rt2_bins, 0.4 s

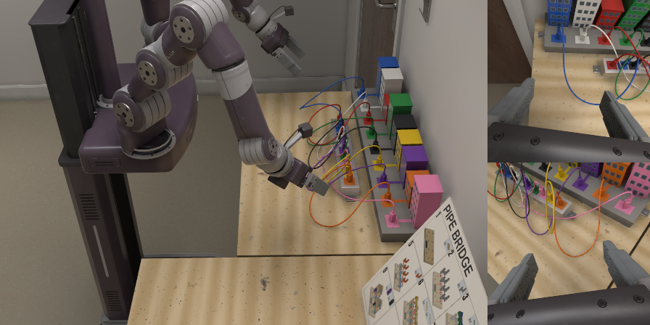R 430 -273 156, 46 48 -75, 71 -70 -1, 94. L 435 289 156, 68 -13 -72, -18 -98 0, 94. Base. Camera 364 -1375 1049, -5 79 -61, 100 3 -5

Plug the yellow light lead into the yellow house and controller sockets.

0 127 127 126 128 128 127 1 128 129 125 129 127 129 0 128 128 128
